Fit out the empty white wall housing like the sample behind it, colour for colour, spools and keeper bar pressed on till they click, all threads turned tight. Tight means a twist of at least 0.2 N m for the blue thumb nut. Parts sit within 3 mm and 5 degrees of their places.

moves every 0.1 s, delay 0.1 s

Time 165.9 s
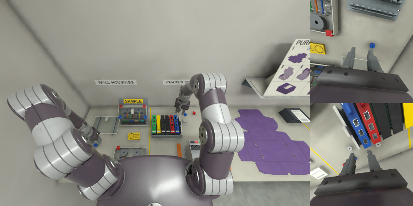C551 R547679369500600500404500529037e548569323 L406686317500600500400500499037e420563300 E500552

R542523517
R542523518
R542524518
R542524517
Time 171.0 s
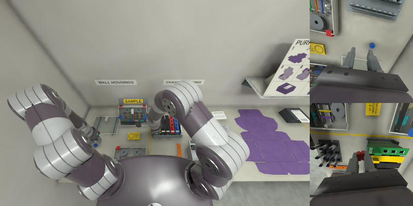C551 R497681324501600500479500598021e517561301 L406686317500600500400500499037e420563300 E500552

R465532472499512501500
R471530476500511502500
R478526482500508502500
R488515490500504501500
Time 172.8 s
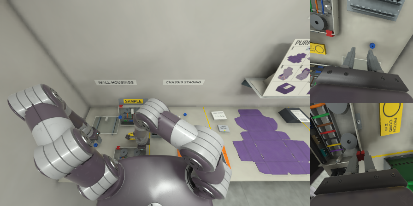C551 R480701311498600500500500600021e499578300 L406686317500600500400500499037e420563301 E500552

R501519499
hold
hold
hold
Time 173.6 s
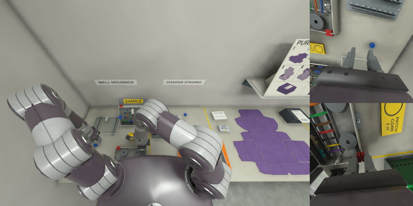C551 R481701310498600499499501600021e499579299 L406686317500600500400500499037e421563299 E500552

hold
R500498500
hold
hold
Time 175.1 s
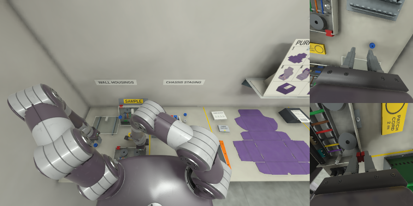C551 R481704311507600500500500600021e496581299 L406686317500600500400500499037e421563300 E500552

R501508500
hold
hold
hold
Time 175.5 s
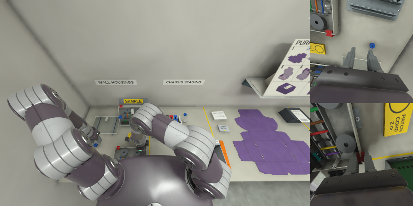C551 R481707311507600500500500600021e495584300 L406686317500600500400500499037e420563300 E500552

hold
hold
hold
hold
R501501499500500500510
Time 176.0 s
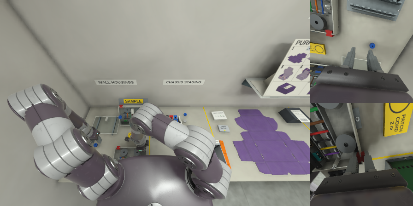C551 R481707311507600500500500600021e495584300 L406686317500600500400500499037e420563300 E500552

hold
hold
hold
R501495499
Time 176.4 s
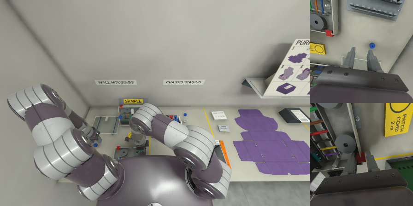C551 R481708311507600500500500600031e495584300 L406686317500600500400500499037e420563300 E500552

R501487500
R504478501500497500500 L501499504
R510472502500493500500 L500498515
R518472503499489500500 L498500527
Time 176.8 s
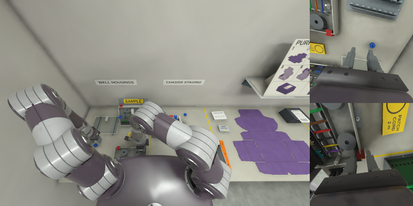C551 R481703311507600501498500600031e497580299 L406686318500600500400500499037e421563300 E500552

R522479506499485500500 L497505538
R524485507499483500500 L496510545
R524487506500483500500 L495512548
R523487506500483500500 L496512548
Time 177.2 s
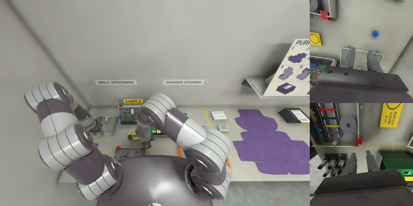C551 R490693314506600501477500597031e505570300 L404688334500600500400500499037e421569309 E500552

R524486506500482500500 L496511548
R524486506500483500500 L496511548
R524486506499483500500 L496511547501500501500
R522487506499484500500 L497510542
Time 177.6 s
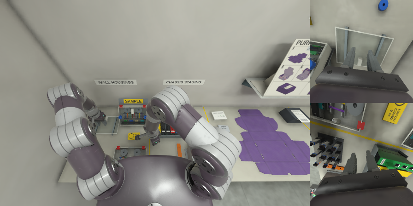C551 R500687317504600503452500588031e513564301 L402694355501600499400501499037e421580320 E500552

R519489505500486500500 L498507533
R514492503500490500500 L498504521
L499501509
hold
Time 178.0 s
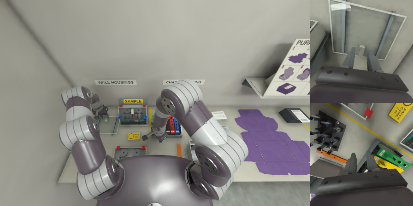C551 R508683319503600502435500576031e519559301 L401697369500600499400500499037e421590327 E500552

R501499499 L500499500
hold
hold
R501500499 L501505501
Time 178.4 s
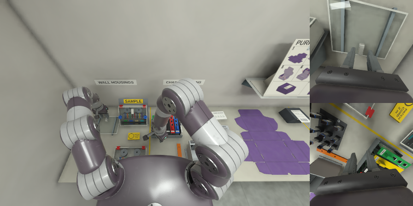C551 R508683319503600502435500576031e519559302 L401698370500600500400500499037e421591327 E500552

L500512503501500500500
L500514502
L500514500
L501513499
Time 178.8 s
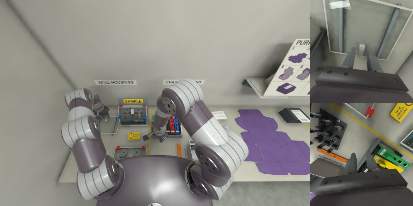C551 R508683319503600502435500576031e519559302 L400702371500600500400500499037e421595328 E500552

L501511499
L501506499
hold
hold
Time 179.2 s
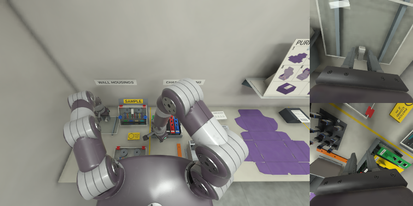C551 R508683319503600502435500576031e519559302 L400707371500600500400500499037e420599329 E500552

L501498499500500501470
hold
hold
hold
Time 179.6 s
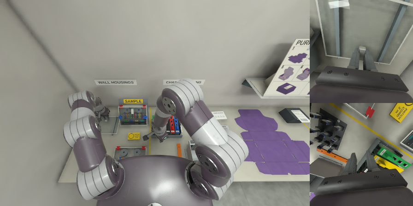C551 R508683319503600502435500576031e519559302 L400707371499600501400499499017e421599329 E500552

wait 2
R509491508500497500512 L501493499
R518483517500493500500 L501485499
R528485527500489501500 L501470500
R536491535500486501500 L502456499
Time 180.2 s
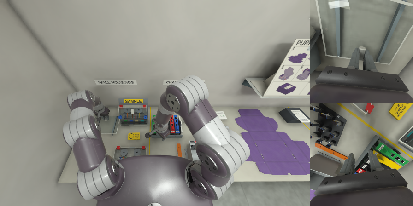C551 R512679323503600502431500572043e524556302 L400704371499600501400499499017e421596329 E500552

R540496539499484500500 L502448498
R540498539499484499500 L502446498
R539499539500484499500 L502445498
R540500539500484500500 L502444498
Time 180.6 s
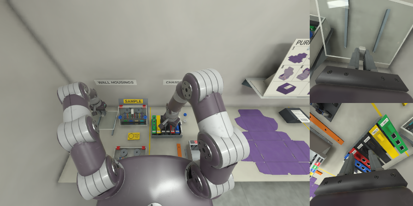C551 R526677340501600502416500555043e535557311 L401684371499600501400499499017e423581324 E500552

R540502539500484500500 L503444498
R540504539500485499500 L506449495
R540508539500485499500 L518471484
R538513538500485500500 L530496473499500499500
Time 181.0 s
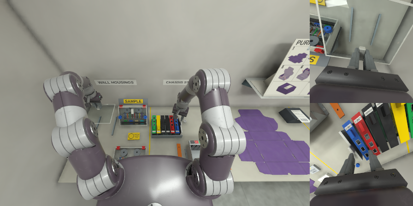C551 R543678357500600501406500534043e546562320 L402661370499600501400499499017e427566317 E500552

R536522535500485500500 L532508472
R532530532500487499500 L527511476
R528536529501489499500 L516507486
R525539525501490499500 L505502495
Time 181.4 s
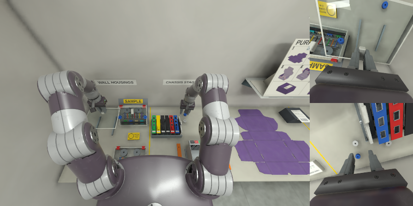C551 R557687374500600499401500513043e555576330 L414663359499600501400499499017e433560311 E500552

R520534520501492499500
R514525514501494500500
R508513507 L500498498
R503505501
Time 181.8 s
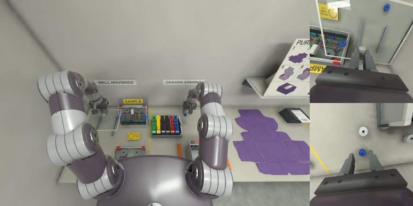C551 R566701383500600499400500500043e560593337 L415664358500600500400500499017e433559310 E500552

R501500499501499499500
hold
hold
hold
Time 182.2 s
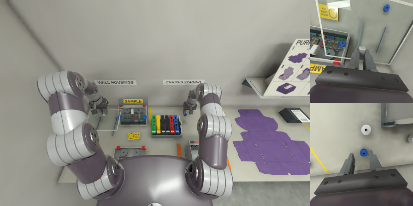C551 R567703384500600500400500499043e561594337 L415664358500600500400500499017e434559311 E500552

R497510502
R494519505
R495520503
R498516501
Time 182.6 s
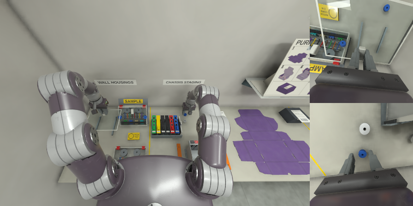C551 R565707385500600500400500499043e560599339 L415664358500600500400500499017e433559311 E500552

R500509499
hold
hold
R500498499501500500470
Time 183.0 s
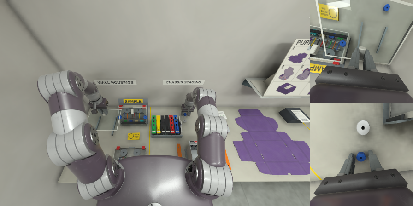C551 R565712385500600500400500499043e560603339 L415664358500600500400500499017e433559311 E500552

hold
hold
hold
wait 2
R500494499
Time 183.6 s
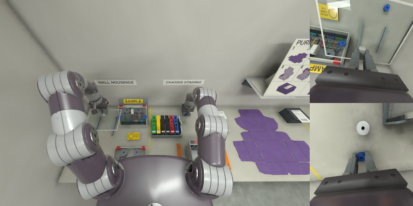C551 R565712385500600501400500499024e560602339 L415664358500600500400500499017e434559311 E500552

R500486499
R500475499
R501466499
R501460499
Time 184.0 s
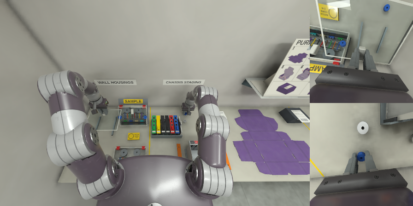C551 R565706385500600501400500499024e559597338 L415664358500600500400500499017e433559311 E500552

R500457499
R500456499
R500457499
R501463499499501500500
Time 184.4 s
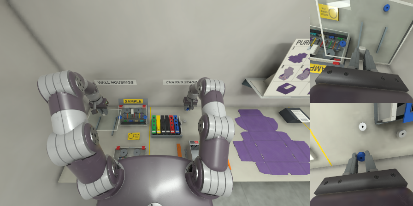C551 R565688385500600501400500499024e559583334 L415664358500600500400500499017e434559311 E500552

R501472499
R500484499
hold
hold
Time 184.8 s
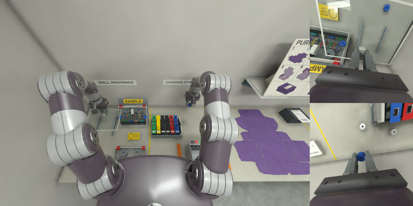C551 R565676385500600500400500499024e558576331 L415664358500600500400500499017e434559311 E500552

hold
B497501500
B488504500
B476507500
